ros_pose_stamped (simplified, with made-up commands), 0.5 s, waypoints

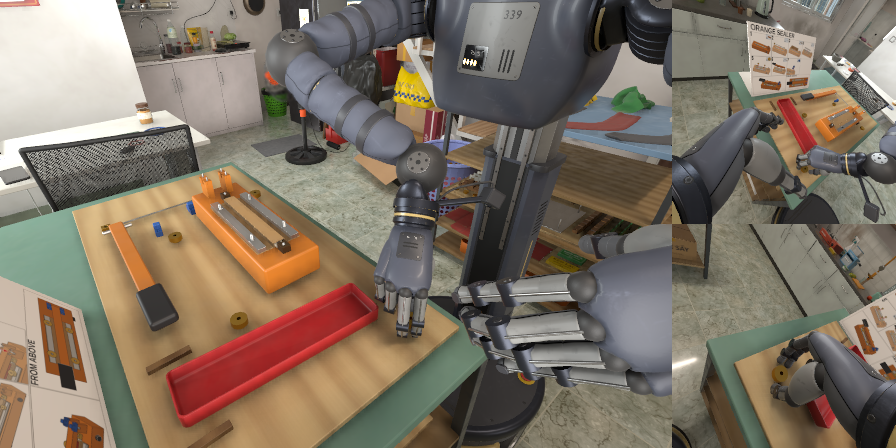R 448 139 28, 0 0 -100, 83 56 0, 33, tips 15 22 125, 24 70 125, 6 71 125, -10 40 64, -21 39 57. L 517 298 255, -36 -74 -57, -93 31 18, 96, tips 15 12 123, 21 -106 124, 4 -106 125, -13 -107 122, -28 -104 102. Base. Camera 766 371 441, -51 -67 -54, -78 63 -3
right_pose: {position: {x: 0.4477, y: 0.1386, z: 0.0283}, orientation: {x: -0.470, y: -0.883, z: -0.001, w: 0.001}}
right_gripper: {position: 0.0329}
right_thumb: {thumb_x: 0.0145, thumb_y: 0.0224, thumb_z: 0.1247}
right_index: {index_x: 0.0235, index_y: 0.0701, index_z: 0.1254}
right_middle: {middle_x: 0.0063, middle_y: 0.0705, middle_z: 0.1255}
right_ring: {ring_x: -0.0097, ring_y: 0.0403, ring_z: 0.0640}
right_little: {little_x: -0.0214, little_y: 0.0393, little_z: 0.0573}
left_pose: {position: {x: 0.5170, y: 0.2976, z: 0.2554}, orientation: {x: 0.552, y: -0.692, z: 0.202, w: 0.419}}
left_gripper: {position: 0.0960}
left_thumb: {thumb_x: 0.0150, thumb_y: 0.0120, thumb_z: 0.1231}
left_index: {index_x: 0.0211, index_y: -0.1057, index_z: 0.1242}
left_middle: {middle_x: 0.0040, middle_y: -0.1062, middle_z: 0.1253}
left_ring: {ring_x: -0.0125, ring_y: -0.1069, ring_z: 0.1215}
left_little: {little_x: -0.0281, little_y: -0.1044, little_z: 0.1022}
base: {forward: 0.0000, left: 0.0000, turn_left: 0.000}

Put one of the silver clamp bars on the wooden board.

right_pose: {position: {x: 0.4482, y: 0.1379, z: 0.0382}, orientation: {x: -0.470, y: -0.883, z: -0.001, w: 0.001}}
right_gripper: {position: 0.0323}
right_thumb: {thumb_x: 0.0145, thumb_y: 0.0234, thumb_z: 0.1246}
right_index: {index_x: 0.0235, index_y: 0.0702, index_z: 0.1254}
right_middle: {middle_x: 0.0062, middle_y: 0.0706, middle_z: 0.1255}
right_ring: {ring_x: -0.0097, ring_y: 0.0403, ring_z: 0.0660}
right_little: {little_x: -0.0214, little_y: 0.0393, little_z: 0.0593}
left_pose: {position: {x: 0.5170, y: 0.2977, z: 0.2553}, orientation: {x: 0.552, y: -0.692, z: 0.202, w: 0.419}}
